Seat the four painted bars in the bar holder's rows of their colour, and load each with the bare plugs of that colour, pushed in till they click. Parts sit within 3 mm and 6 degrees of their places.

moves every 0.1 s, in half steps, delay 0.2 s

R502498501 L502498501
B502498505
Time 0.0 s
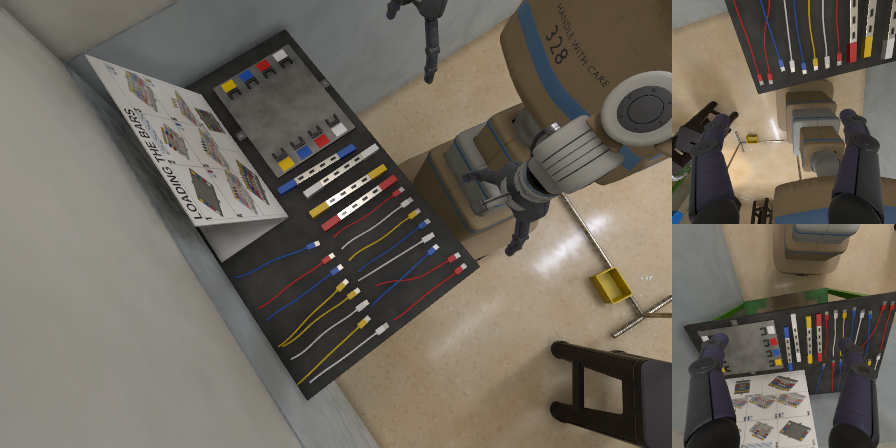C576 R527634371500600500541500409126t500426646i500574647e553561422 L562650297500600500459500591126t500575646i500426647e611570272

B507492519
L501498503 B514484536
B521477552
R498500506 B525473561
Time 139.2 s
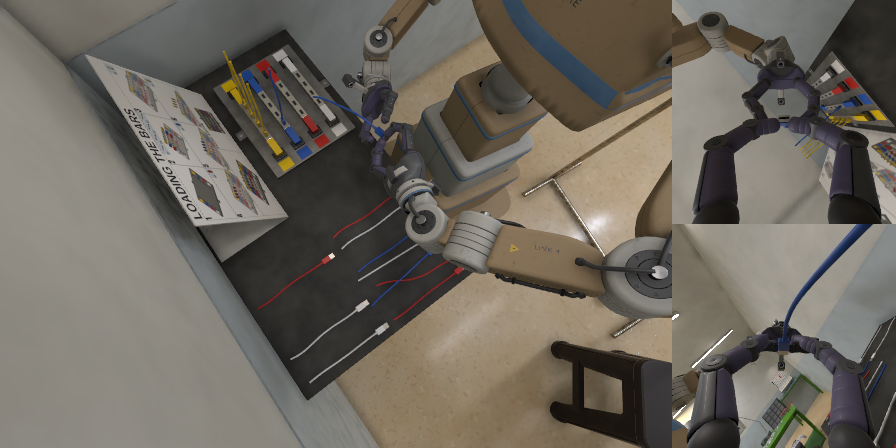C576 R515660343492451413453579460036t500474646i500526646e552667447 L518660339475535590454578457007t500512631i500488631e588608264

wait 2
Rt500504501i500496501
hold
Rt500504500i500496500
Rt500506500i500495500
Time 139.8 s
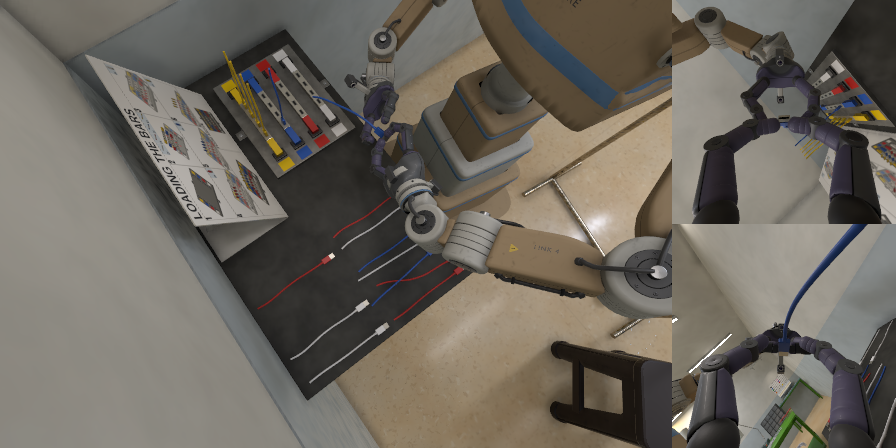C576 R515660343489451414453579461033t500475646i500525647e555668446 L517660340475535590454578457007t500512631i500488631e588608264

Rt500506500i500494500
Rt500505500
Rt500505500i500495500
Rt500505500i500494500
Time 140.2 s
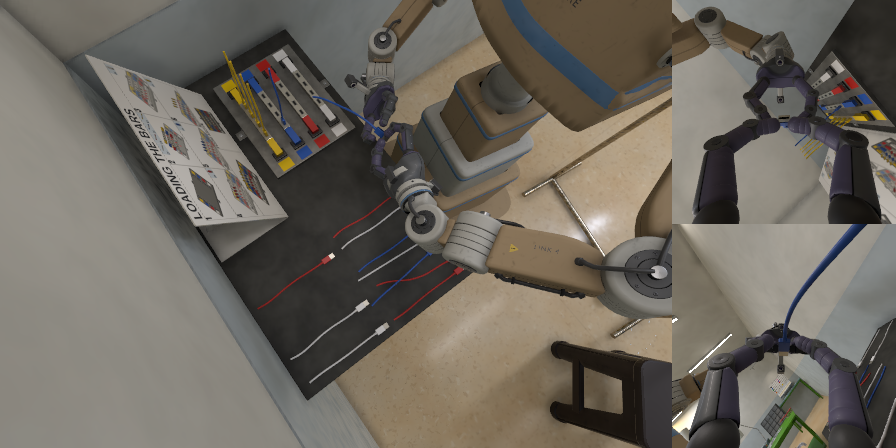C576 R515660343489451414453579461022t500481646i500520647e555668446 L517660340475535590454578457007t500512631i500488631e588608264

Rt500505500i500494500
Rt500505500i500494500
Rt500505498i500493497
Rt500515493i500478489
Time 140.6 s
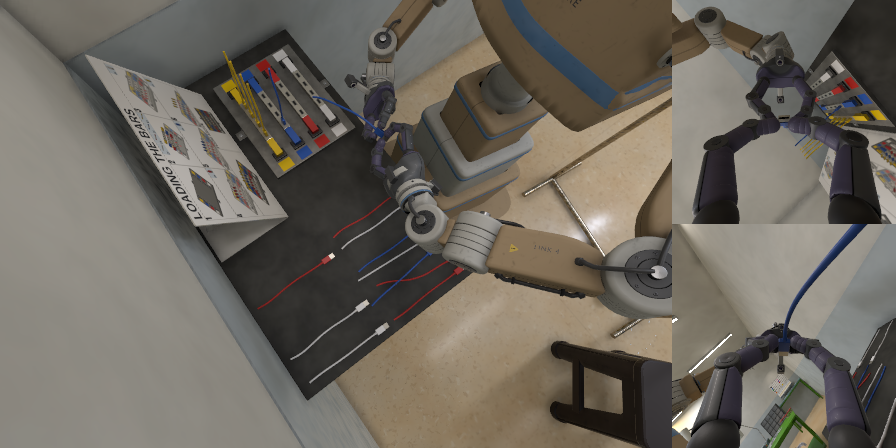C576 R515660343489451414453579461011t500486646i500514647e555668446 L517660339475535590454578457007t500512631i500488631e588608264

Rt500523486i500466479
Rt500526485i500464477
Ri500463477
hold
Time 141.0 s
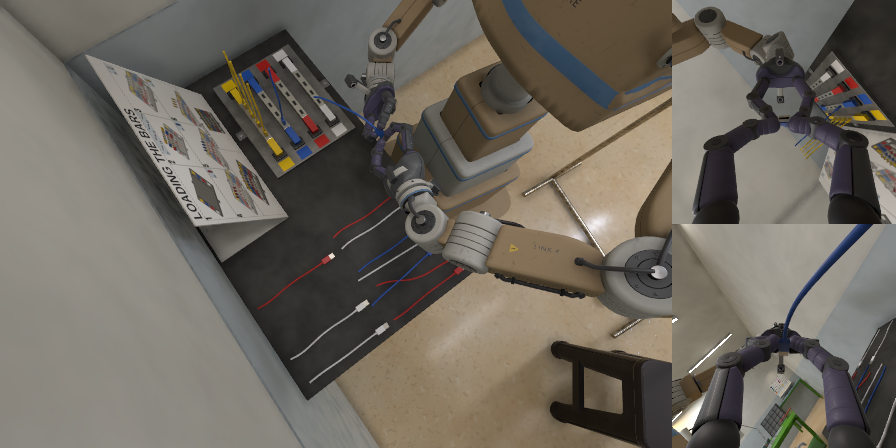C576 R515660343489451414453579461007t500489645i500513646e555668446 L517660340475535590454578457007t500512631i500488631e588608264

hold
hold
Lt500497498i500505497
Lt500499500i500501500
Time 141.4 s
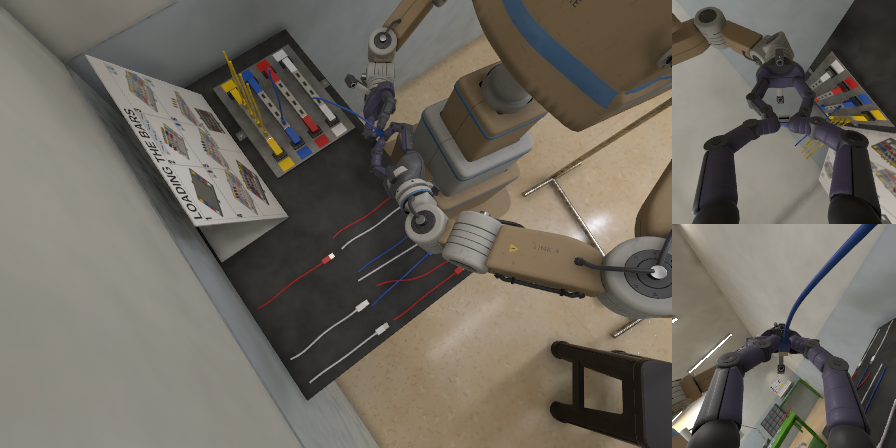C576 R515660343489451414453579461007t500489645i500513646e555668446 L517660340475535590454578457007t500512631i500488631e588608264

Lt500502500i500498500
Lt500505500i500495500
Lt500506500i500494500
hold
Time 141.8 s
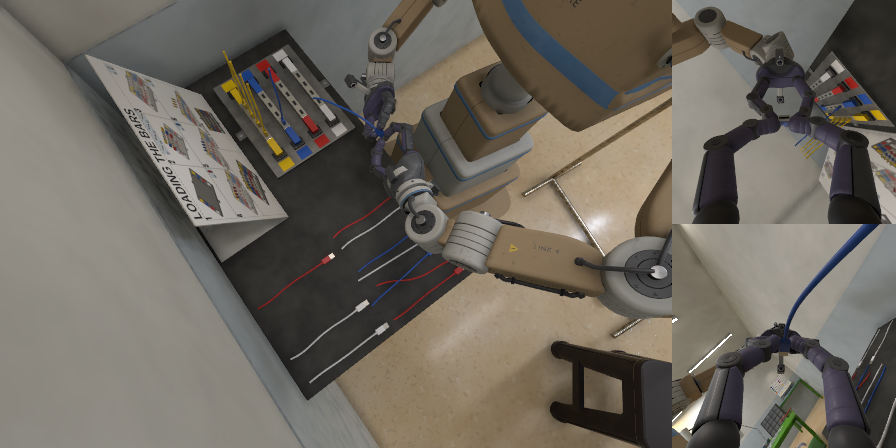C576 R515660343489451414453579461007t500489645i500513646e555668446 L517660340475535590454578457009t500513631i500488631e588608264

hold
Lt500500499
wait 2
R501500507 L503496499
R503504515 L503494495
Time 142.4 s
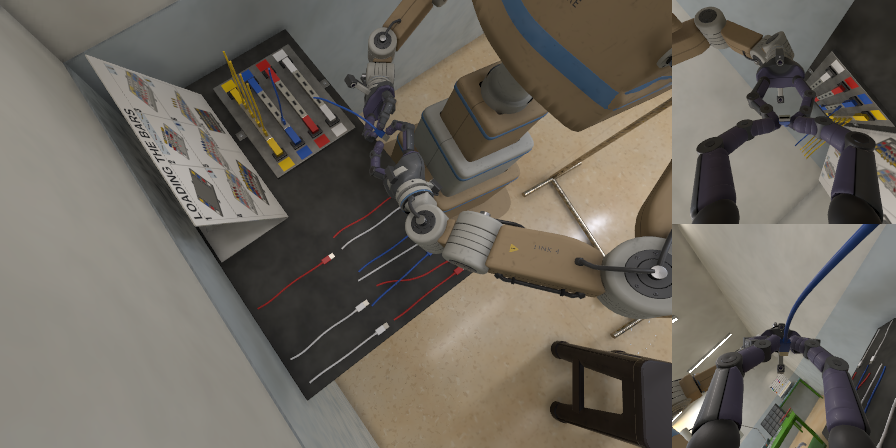C576 R515660343489451414453579461007t500489645i500513646e555668446 L517660339475535590454578457019t500518630i500482631e588608264

R497512528505504503500 L508492484498498499500
R486520545515508506500e506504548 L517492468493494496500
R471522555528514512500 L527502462485486490500e534470477
R458522555538520518500 L534516466477476484500e542466475
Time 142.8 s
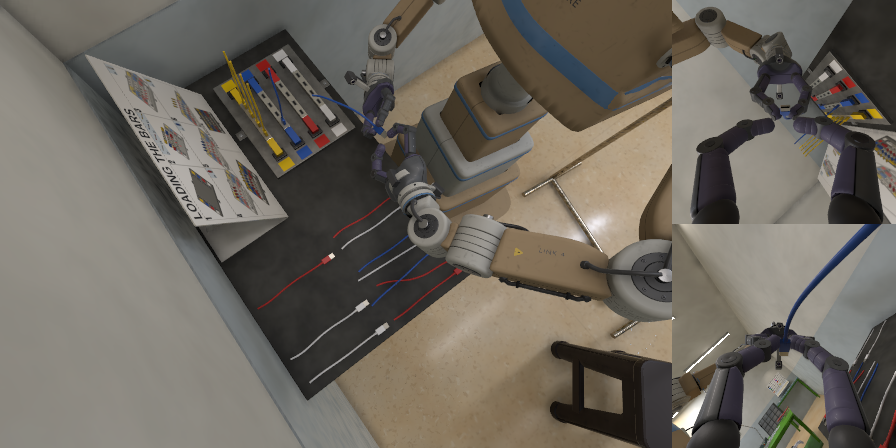C576 R513663348488455411451580466007t500489645i500513646e556668452 L519659335474537589456577454019t500518630i500482631e591606262

R448520552544526520500 L540528471470468480500e546466477
R446520548546526520500 L542534472467466476500
R446518547546526520500 L539532473466466475500
R444520547548526520500 L539536473466464475500
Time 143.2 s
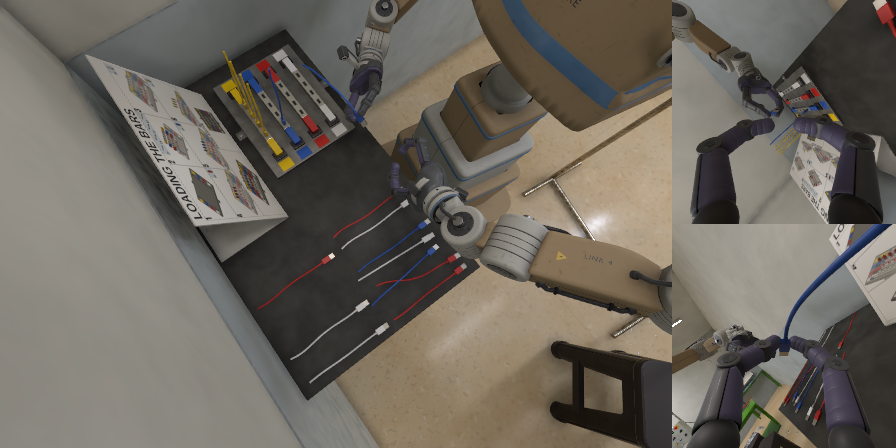C576 R503668359477481405437578499007t500489645i500513646e559667465 L526665328463557573478571433019t500518630i500482631e600600257

R444520547548526520500 L541536474466464475500
R447520545546526520500 L540534476466466475500
R447520545546526520500 L538534475466466475500
R446520544546526520500 L538536475465466477500
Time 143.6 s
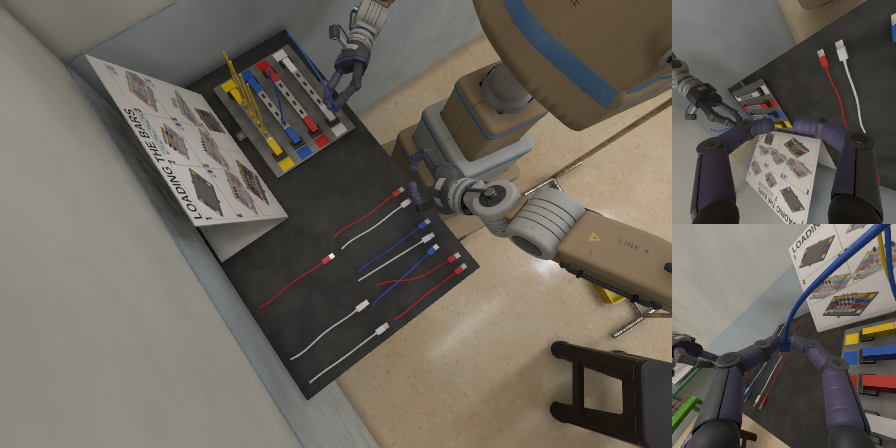C576 R491674368460509409430561537007t500489645i500513646e559666472 L534673321460579546510553416019t500518630i500482631e602596256

R446520544546526520500 L536536474465464477500e432472535
R446520544547526522500 L537536476466464475500
R447520540545526521500 L535538476467464476500
R443524540548528520500 L536544474466464475500
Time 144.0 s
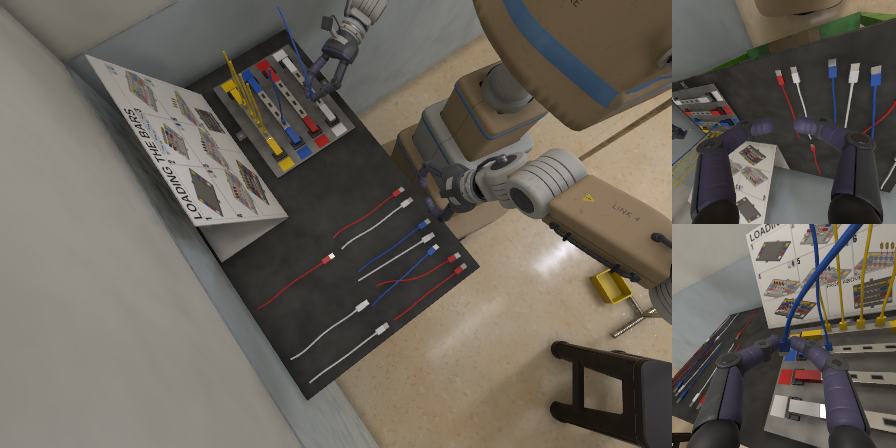C576 R480679377444528422432537563007t500489645i500513646e558665473 L541681315465592519535532412019t500518630i500482631e594592260

R445532528541524517500 L532556478468470479500
R444544509532518512500 L523570485477478484500
R447548493520512508500 L516572490485486490500
R456544481511506506500e467500460 L509564496e478546525
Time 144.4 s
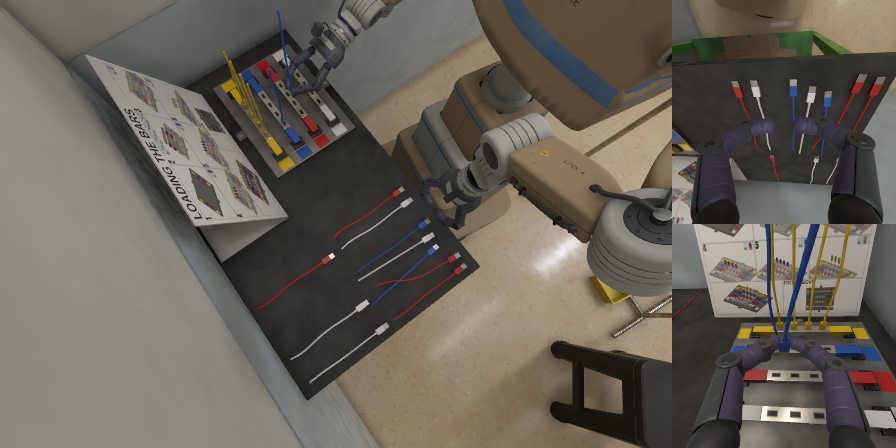C576 R467686384428540444441506580007t500489645i500513646e558667466 L548692310478597491558506419019t500518630i500482631e577592272

R470534480 L504546500496498498500
R482522486 L502528501
R491510491 L504514502
hold
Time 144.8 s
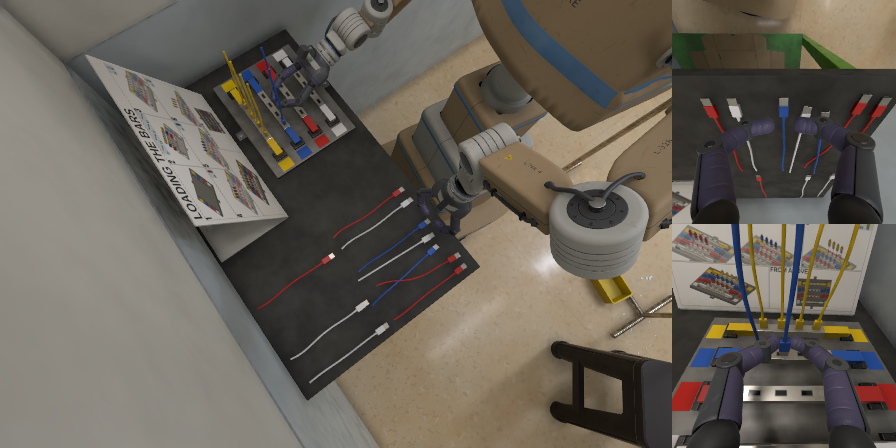C576 R458695381425542449444499583007t500489645i500513646e553667458 L549704308482597486562499421019t500518630i500482631e571601278

hold
R503498499 L502498501
hold
hold
R503498499 L500500500
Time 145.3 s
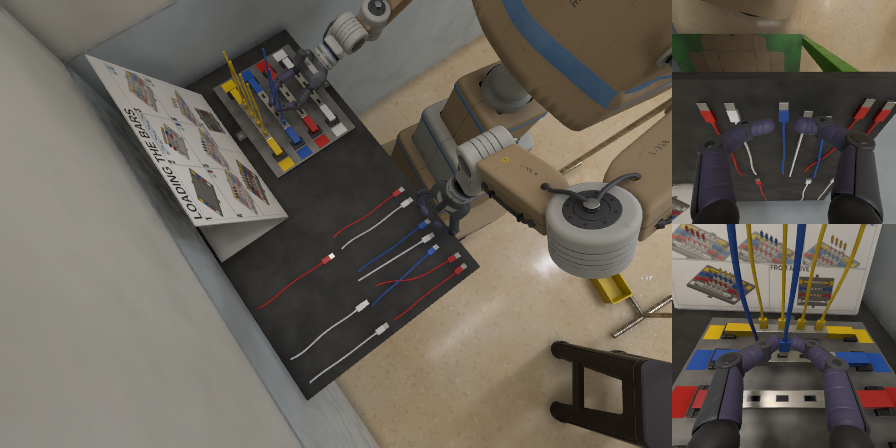C576 R458696380425542449444499583007t500489645i500513646e551667457 L549706308482597486562500421019t500518630i500482631e571603278

R502500496502502501500 L498506499502502501500
R502502496 L496514498502506501500
R501504498 L497520496500506500500e508520493
R502506501 L499520497500504500500e512530495
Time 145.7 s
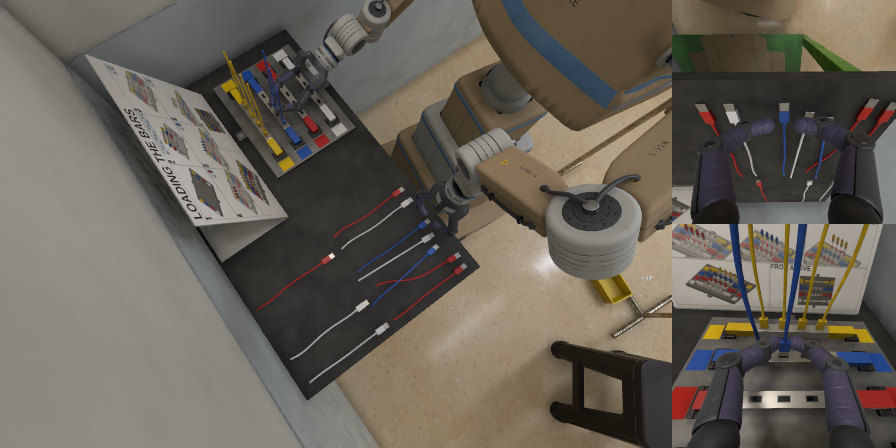C576 R458697380424542450444498583007t500489645i500513646e552667455 L549708308482597487560500420019t500518630i500482631e572604277

R501506503 L500518500e510524494
R504506502 L500512500e506516497
R502504501 L500506500e503508499
R502504501 Le503506499
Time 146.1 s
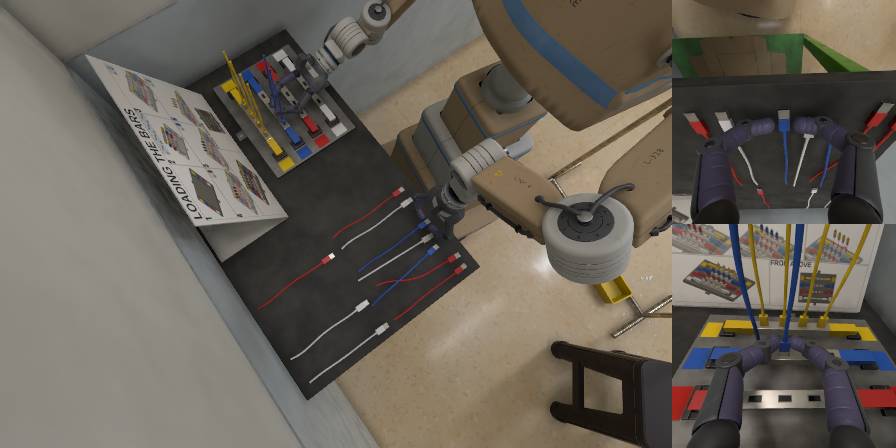C576 R458698380424542450445498583007t500489645i500513646e552667455 L548712307482598487559500419019t500518630i500482631e574608276

hold
hold
hold
R502504501 L502500501t500496500i500504499
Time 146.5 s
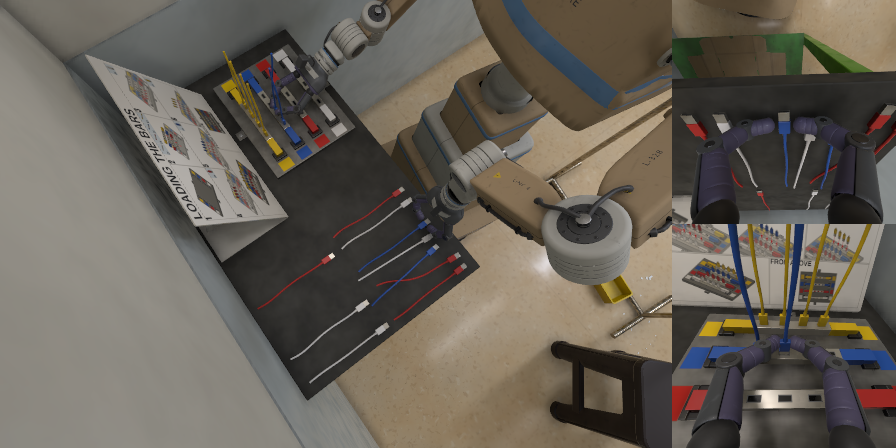C576 R457699380424542450445498583007t500489645i500513646e552667455 L548712307482597487559500419019t500518630i500482631e574610276

R504508502 Lt500495500i500506499
R504510502 L502500501
R502512501t500524487i500462476 Lt500497500i500505500
R502514501 Lt500502500i500501500
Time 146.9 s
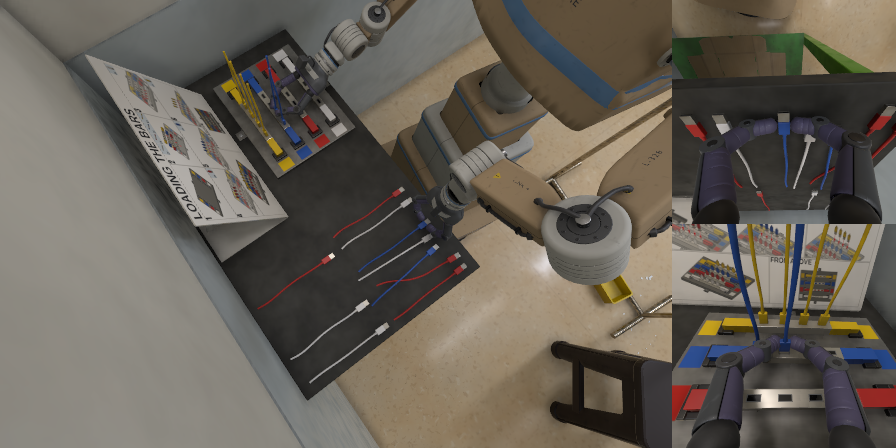C576 R457700380424542450445498583006t500489645i500513646e552667455 L548713307482597487559500419011t500514630i500486630e574610276

R504514502 Lt500498498i500507496
R504514502 Lt500493495i500513492
Lt500490494i500516490
Li500514492
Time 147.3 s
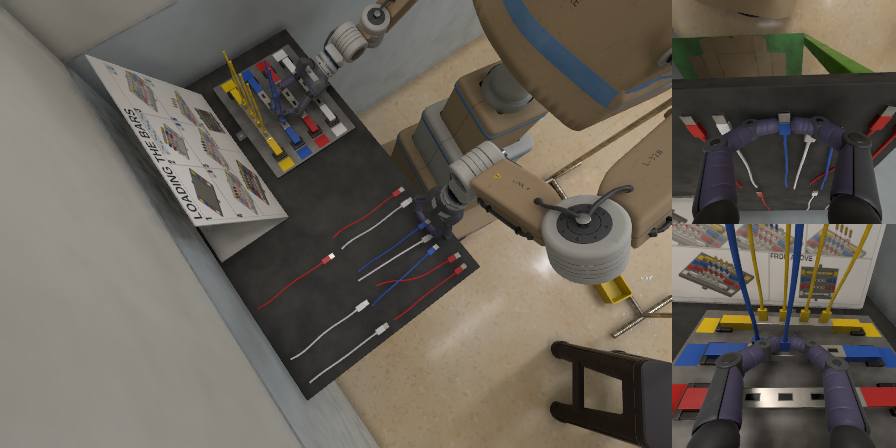C576 R457701379424541450445498583006t500489645i500513646e552667454 L548713307482597487559500419009t500514629i500488630e574610276

Lt500489494i500516490
hold
R504504502t500518491i500470484
R504500502t500506498i500489496 L502490501
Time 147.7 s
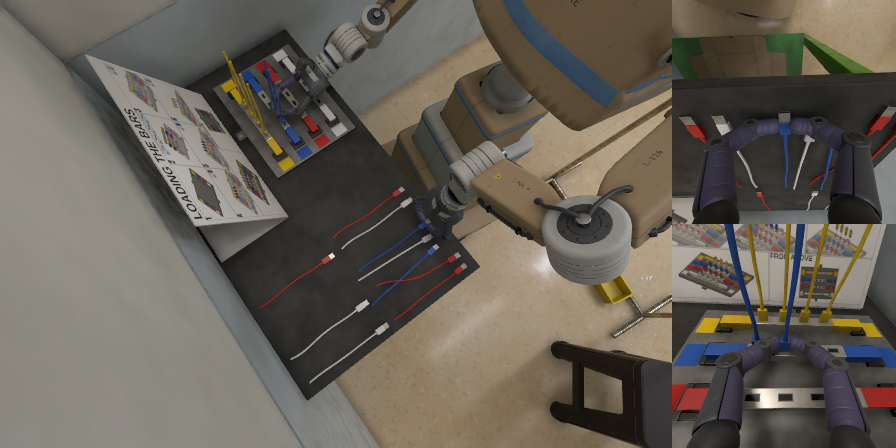C576 R457701379424541450445498583006t500489645i500513646e551667454 L548713307482597487559500419008t500513629i500489630e574610276

R504496502t500499500i500501500 L502482501
R504494502t500497500i500503500 L502466501
R503492504t500495500i500504500 L503450504
R508486511t500485500i500513499 L503432504500502500500
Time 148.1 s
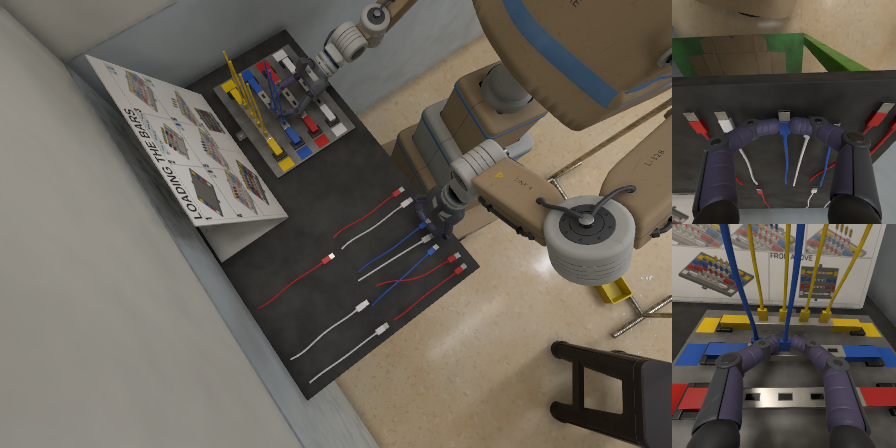C576 R457701380424542450445498583011t500488646i500515647e552667455 L548709307482597487559500419008t500513629i500489630e574608276

R516480517t500483500i500511500 L503422504502504501500
R534468526498498499500t500484500i500508500 L493416510508510502500e515438481
R551460529495494497500t500489500e515504523 L485420515514518503500e531440471
R557458512482486491500t500499500e521496556 L477432522521526507500
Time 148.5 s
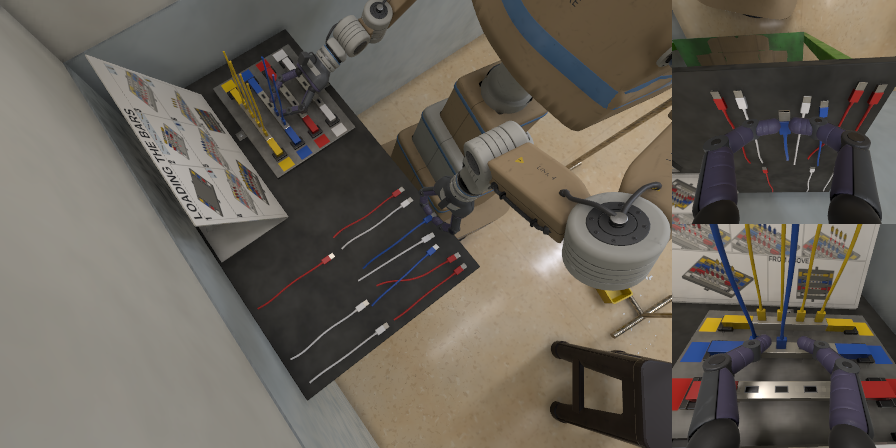C576 R461697383424542450444498583037t500471646i500525647e555668459 L548694308480598490556503417008t500513629i500489630e576597273

R557460489468478483500t500505500e500488556 L471448525529532509500
R554464474461472480500 L466458525531536509500
R551466468459468479500 L465460524531538509500
R552466466459466479500 L466460525533538510500
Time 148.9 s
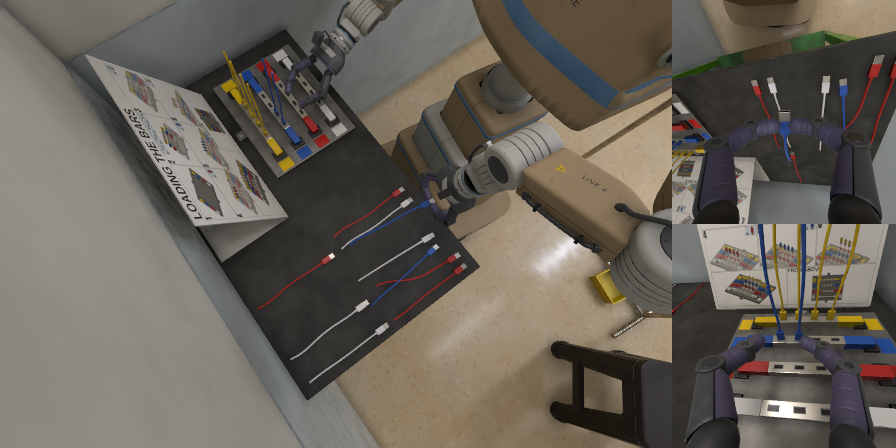C576 R471690383434539436436515575038t500471646i500526647e558667468 L543684313476597509540519410008t500513629i500489630e583591267

R552466466460468477500 L466462525532536512500
R552466466458468476500 L466462525532536512500
R552466466458466476500 L466462527530536511500
R552466466458466476500 L466462525531536509500
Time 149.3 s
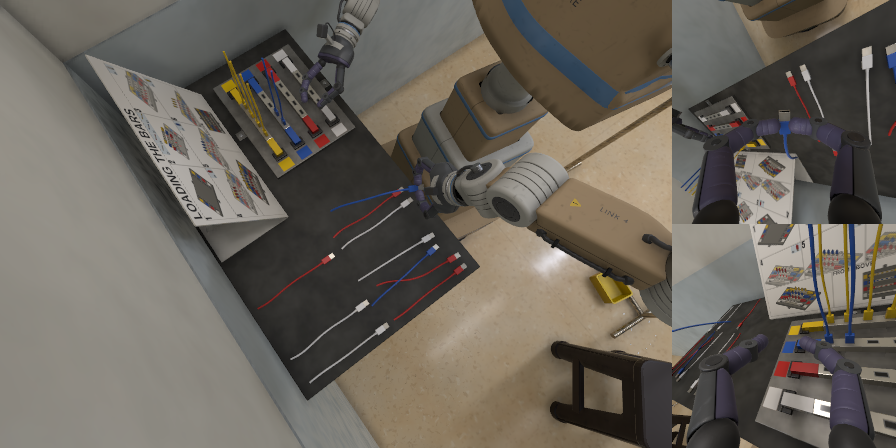C576 R482683374456526414427545551036t500473646i500526647e555665473 L535676319475589538512541410008t500513630i500489630e592592261

R551466463458466476500 L466462527533536510500
R551468463460468477500 L466462527531536509500
R551468463459468479500 L467462528530536511500
R552468464459468479500 L467464528530534511500
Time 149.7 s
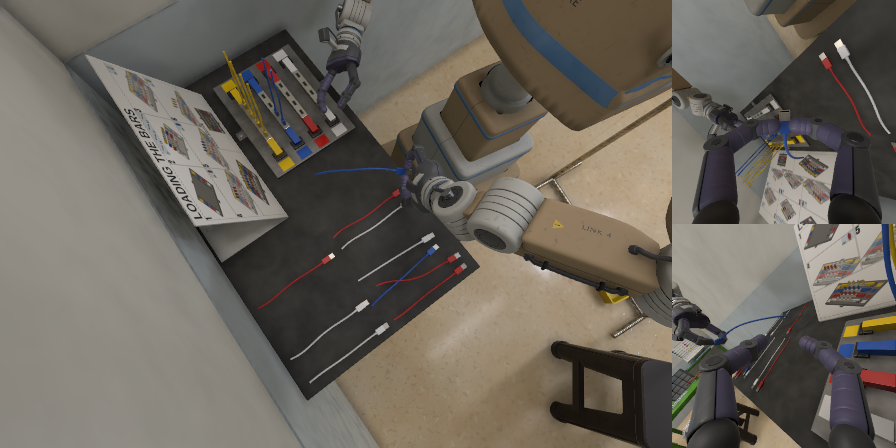C576 R493676367480505402428567518036t500473646i500526647e550664472 L528668325483576562486560422008t500513630i500489630e591594261

R551466463460468477500 L468466526528532510500
R554466461460468477500 L469468529527532509500
R552466457462470478500 L473474531525530508500
R544464451468476483500 L483488536518522505500
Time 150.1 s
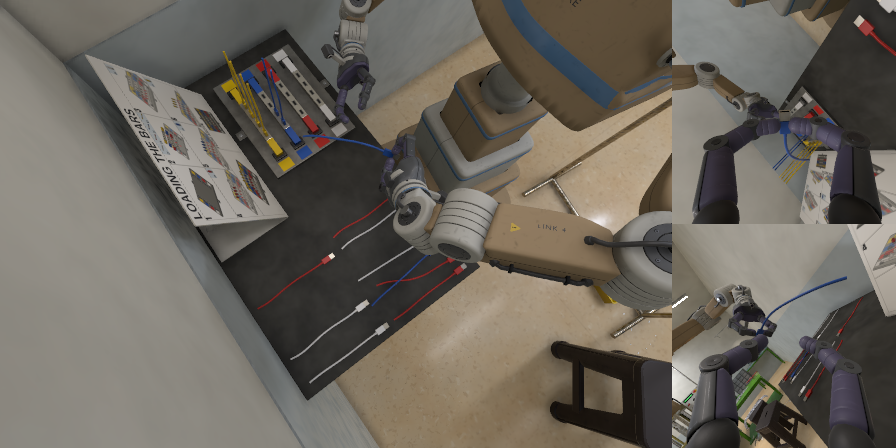C576 R505669358501477403441578481036t500473646i500526647e545664464 L521660331495561579464573442008t500513630i500489630e582596267

R533464445479484489500 L491500538512512504500
R520472456491492495500 L500506530
R511480470 L502504517
L504502509
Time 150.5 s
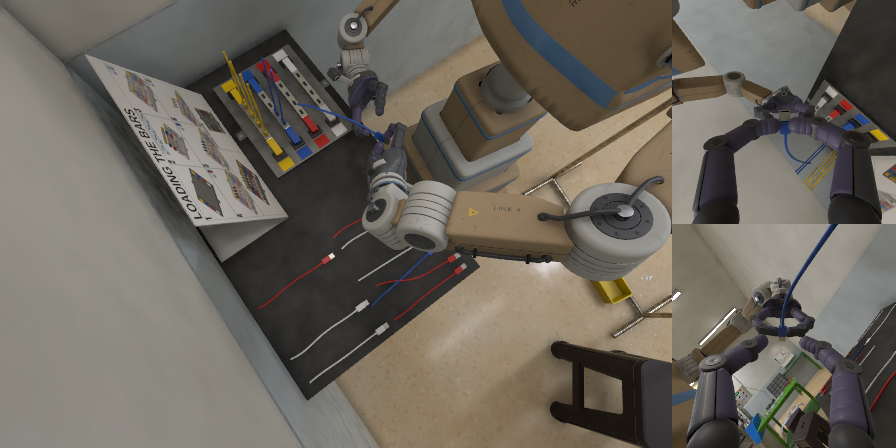C576 R513662347512457410454578457036t500473646i500526647e540663449 L517659339505551586454578457008t500513630i500489630e572599277

R502494496500500500500
hold
hold
hold
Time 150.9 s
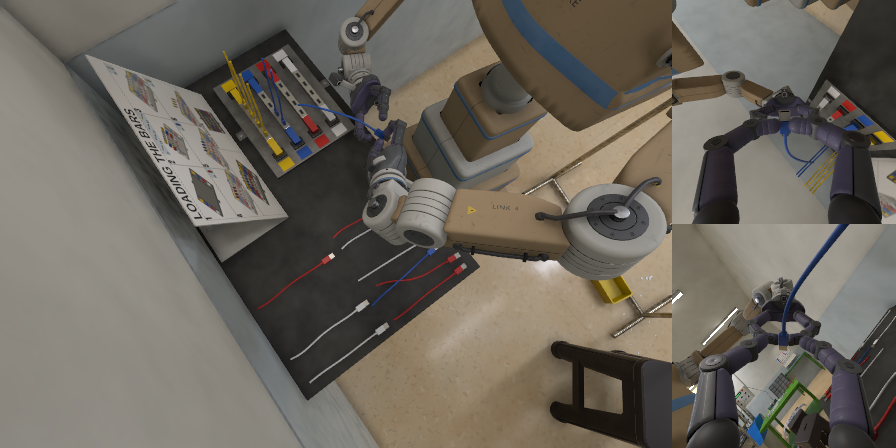C576 R514661345512457410455578457036t500473646i500526647e540663447 L517659340505551586454577457008t500513630i500489630e572599277

R502492496504500502500t500504501i500495500 Lt500489492i500516491
R503488490508500502500
R504488488511498501500t500504500i500495500
R505492491509498500500t500506500i500495500
R502494496504500500500t500506500i500495500
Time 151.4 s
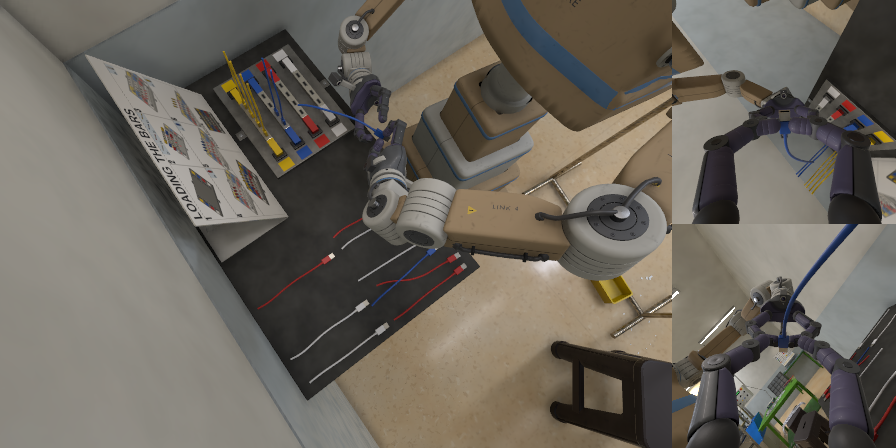C576 R514660343513461409454579460029t500477646i500522647e540663447 L517659340505551586454578457008t500513630i500489630e572599276

Rt500505500i500495500
Rt500505500i500495500
Rt500505500i500495500
Rt500505500i500495500
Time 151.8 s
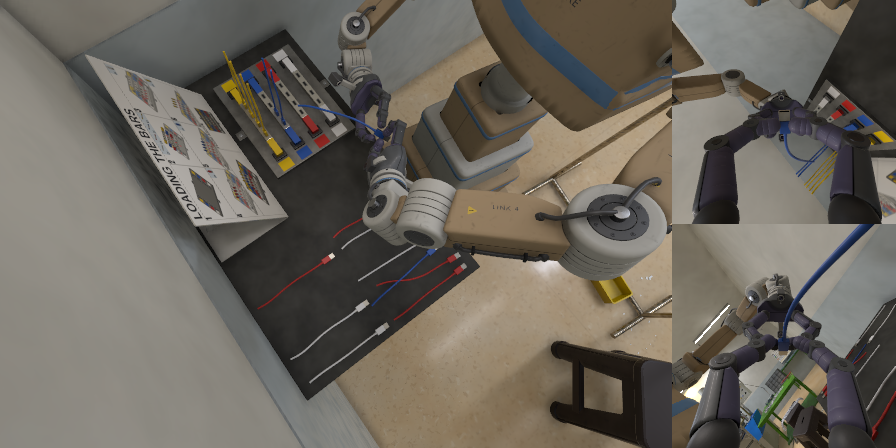C576 R514659342513464408454580462019t500482646i500518647e541663447 L517659339504551586454577457008t500513630i500489630e572599276

Rt500505500i500495500
Rt500505498i500493498
Rt500514493i500479490
Rt500523487i500467480
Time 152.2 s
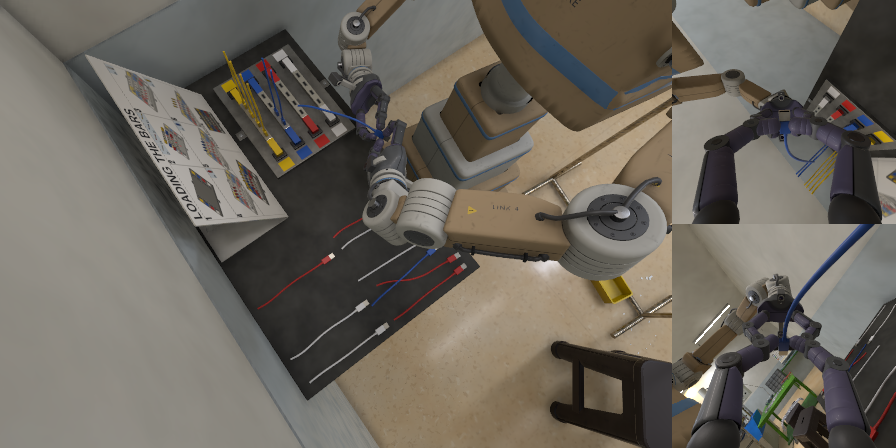C576 R514659343513463408454580462010t500487647i500514647e541663447 L517659339504551586454577457008t500513630i500489630e572599276

Rt500526485i500464476
Ri500463477
Ri500464477 Lt500492495i500512493
Lt500498499i500504499
Lt500501500i500499500
Lt500504500i500496500
Lt500505500i500494500
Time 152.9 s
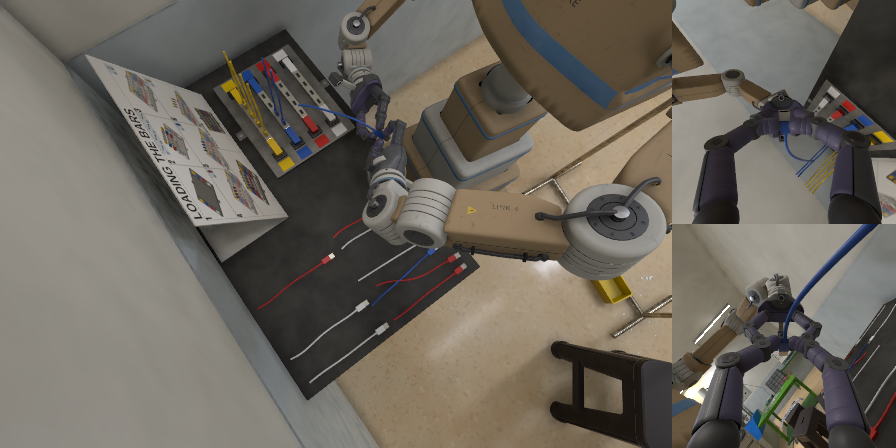C576 R514659342513464408454580462007t500489645i500512646e541663447 L517659340505551586454578457008t500514630i500489631e572599276

Lt500504500
hold
hold
hold
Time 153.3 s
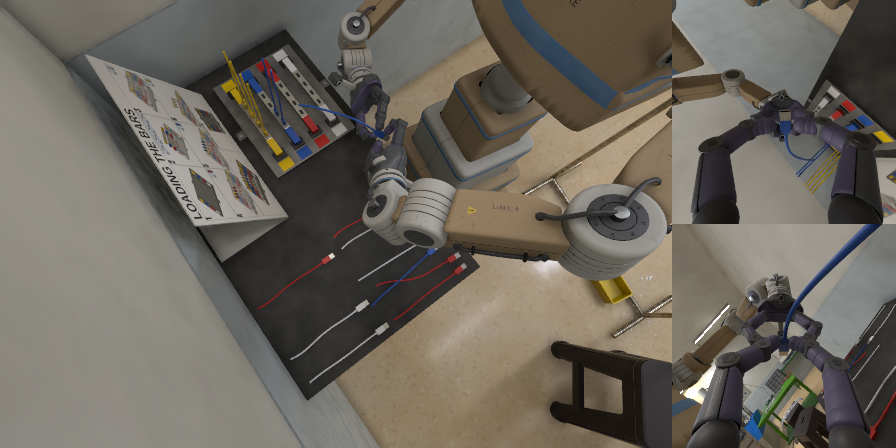C576 R514659342513464408454580462007t500489645i500512646e541663447 L517659340504551586454577457018t500518630i500483631e572599276

hold
R503498504 L502496501
R502500510 L502494496
R498504521502502501500 L502492488498500499500
R486512540509506505500 L509490471495494497500
R472520553517514511500 L515492458491486495500
R458522559528522519500 L529506452481476493500
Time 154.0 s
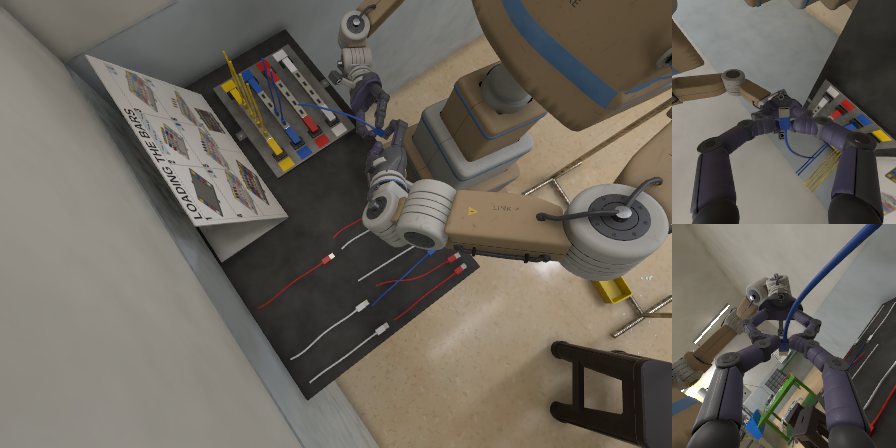C576 R513660344512464408454580463007t500489645i500512646e541664449 L517659338505551586454577456018t500518630i500483631e572599276

R447522558535528523500e515500571 L540522453473466491500e564484446
R443522558539532525500 L548530455468460488500
R444522556539532525500 L549534453466456487500
R442522555541534526500 L547536452466456487500
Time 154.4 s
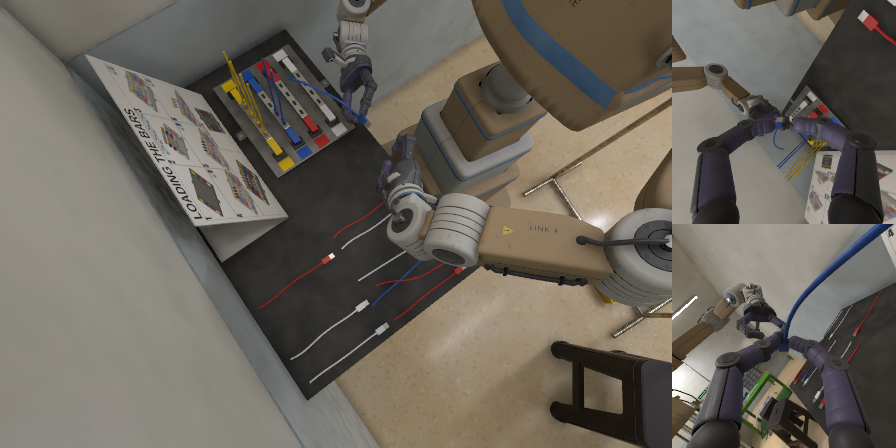C576 R504665356502483401440579485007t500489645i500512646e544665462 L522661328494561579467573440019t500518630i500483631e583596267

R443522554539534525500 L547536452466456487500
R443522554539532525500 L546534454466456487500
R445522555539532525500 L546536454466458487500
R444522552539532525500 L546538454465458484500
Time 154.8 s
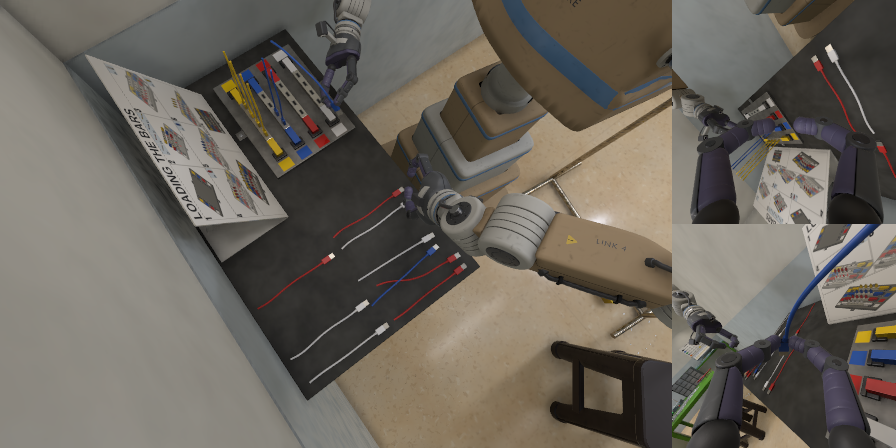C576 R490672369476513404427563527007t500489645i500512646e548663474 L533670316477581553501555416019t500518630i500483631e598594258

R444524552539534525500 L545538456465456484500
R442524551541534526500 L546538454464454486500e479490510
R442524551541534526500 L546538454464456486500
R444526547539532525500 L544540455466456487500
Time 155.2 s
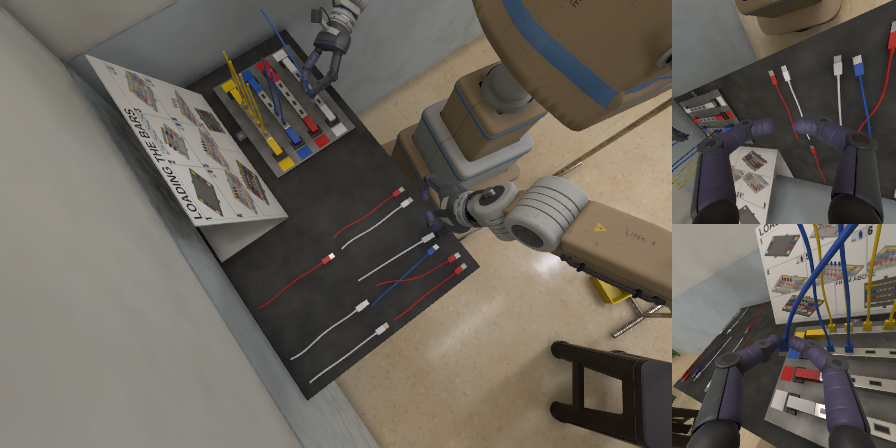C576 R478677379454530417427541555007t500489645i500512646e551663476 L541678307473592528529535411019t500518630i500483631e600593257

R443532540538530522500 L543550457466458487500
R443542522529524517500 L535564464472466490500
R444548503520518513500 L525574474480474492500t500499500
R456546486e474506455 L516570486487486495500
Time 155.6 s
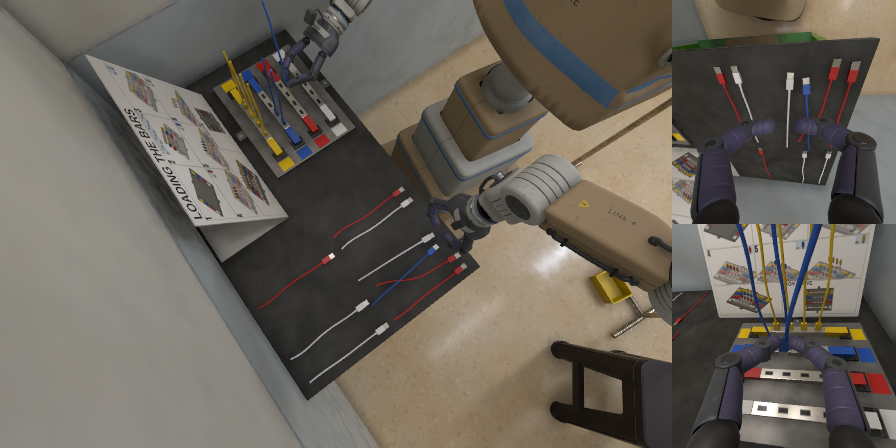C576 R464685390430541442439507579007t500489645i500512646e554665469 L551689295479598494561508421019t500518630i500483631e590596262

R465538480 L509558496
R477526484 L504538502
R489516487 L502522501500500500500e495512504
R497506494 L502508501
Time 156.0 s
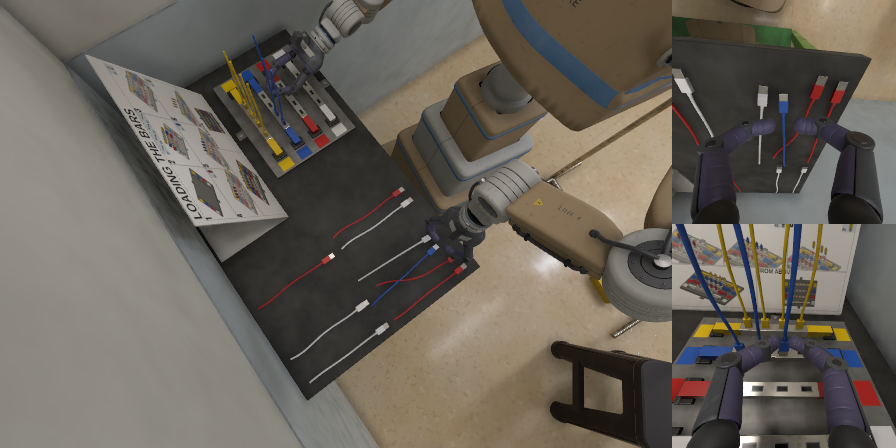C576 R455694388425542449443499582007t500489645i500512646e550666464 L553702292483597484568500427018t500518630i500483631e587603264

hold
hold
hold
hold
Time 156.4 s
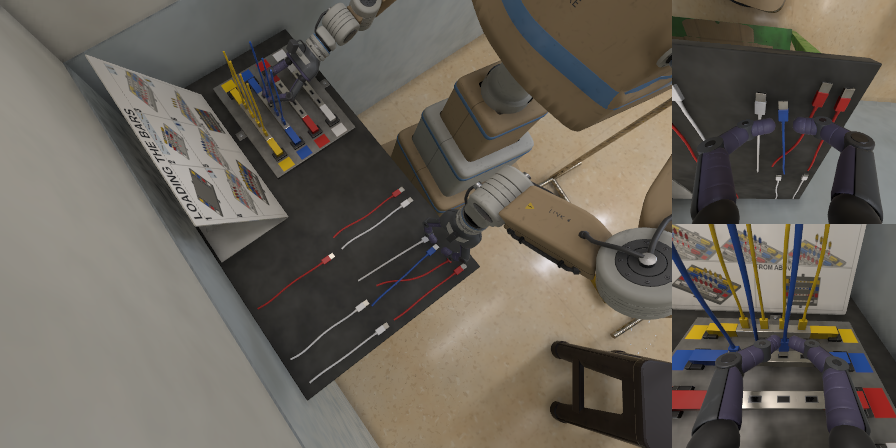C576 R453696386425542449444499583007t500489645i500512646e549666461 L553706292483597484568500427018t500517630i500483631e586605265

R502498501500504500500 L501502503
R502500501499504502500 L499508502500502500500
R502502501499504502500 L498514499499506502500
R501504503 L499520497499506502500
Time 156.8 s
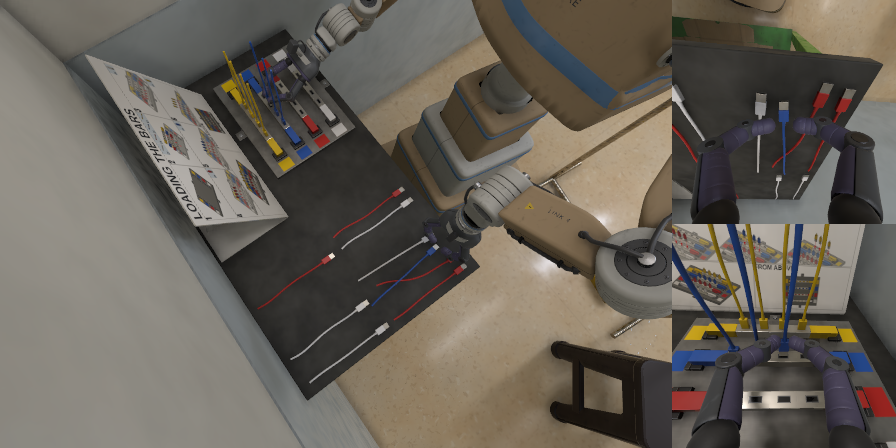C576 R453696386424542450445499583007t500489645i500512646e549666461 L553706292483597485568500427018t500517630i500483631e586605265

R501506503 L501520498499504502500
R502506501 L500516500
R502504501 L499510502
R502506501 L499506502
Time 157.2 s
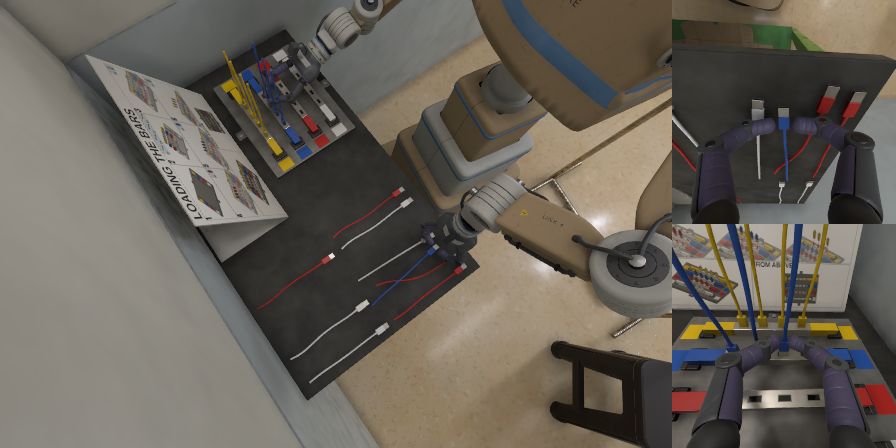C576 R453698386423541451446499584007t500489645i500512646e550666460 L553711292482597485565500424018t500517630i500483631e587608265

hold
L502500501i500499501
Li500498501
hold
R501502503 Lt500495500i500503501
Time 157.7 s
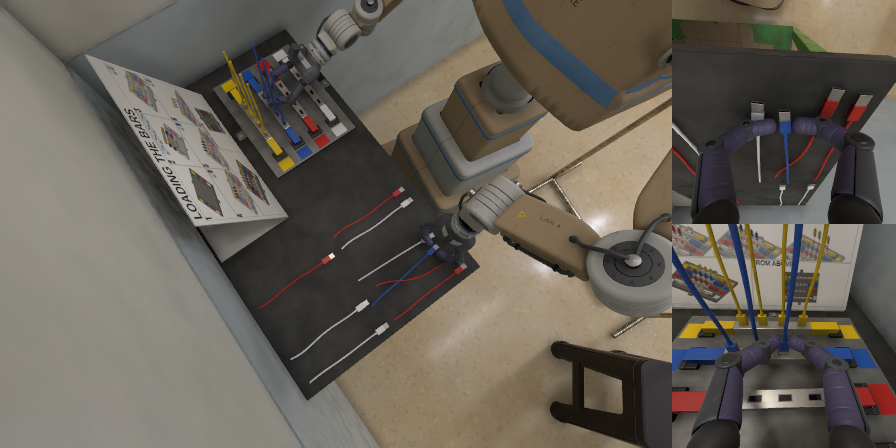C576 R453698386423541451446499584006t500489645i500512646e550666459 L552712292482597485565500424017t500517630i500484630e587609265

R501506503 L502502501
R502510501t500524487i500463476 Li500504501
R502510501 L504502500t500497500i500503501
R504512502 L504502500t500497500i500504501
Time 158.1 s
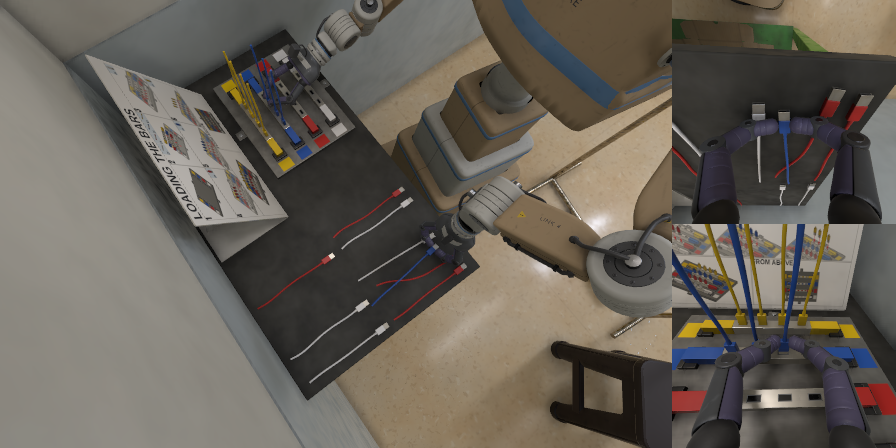C576 R453699386423541451446499584006t500489645i500512646e549666459 L552712292481597485565501424010t500513630i500487629e587609265

R504516502 Lt500500499i500502499
R504518502 Lt500496496i500509495
Lt500492494i500515491
Lt500490494i500515491
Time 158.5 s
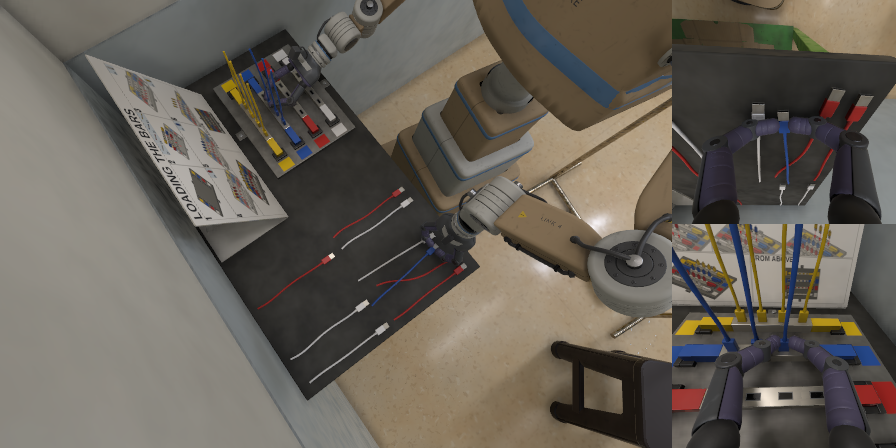C576 R453701386423540451446499584006t500489645i500512646e550666459 L552712292481597485565501424008t500513630i500488630e587609265

Lt500489494i500516491
hold
Rt500519491i500471484
R501504503t500506498i500489496 L502494501
R501498503t500499500i500501500 L502484501
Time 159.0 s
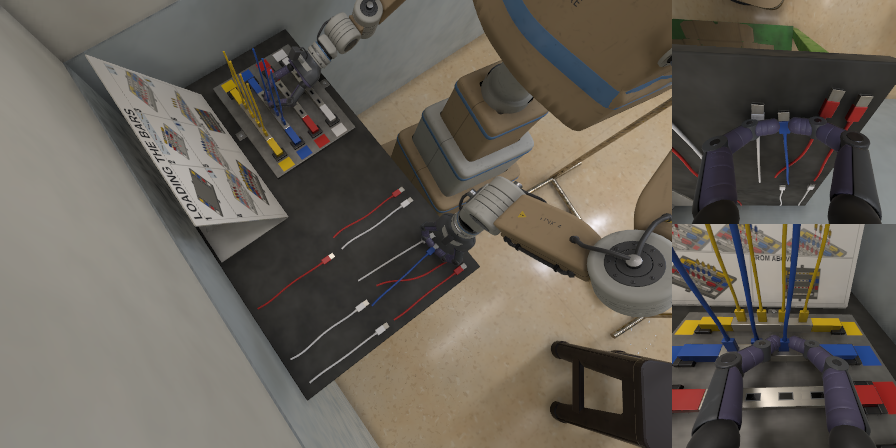C576 R453701386423540451446499584007t500489645i500512646e550666458 L552712292481597485565501424008t500512629i500488629e587609265

R501496503t500497500i500503500 L502466501t500491495i500515492
R502496505t500496500i500505500 L503448504t500495496i500510495
R508490511t500486500i500513500 L504430505500502500500t500496497i500507496
R515480519t500484500 L501420507502504501500t500494496i500509495e502440492
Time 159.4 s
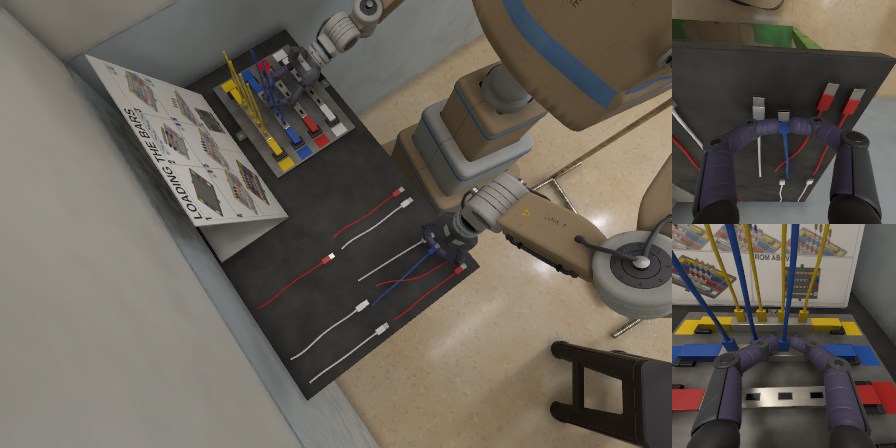C576 R453701386423541451446499584011t500486646i500514646e550667459 L553708292482597485565500424008t500513630i500488630e587608265

R534468526498498499500t500485499i500508500 L493416514508510502500t500493496i500511494e514440487
R551462527493494496500t500491500 L483420525516520504500t500492495i500512493e530450482
R560458506480486490500t500501500 L474434534523530508500t500491494i500514491
R561458482468476483500t500504500 L468452540527534509500t500490494i500516490
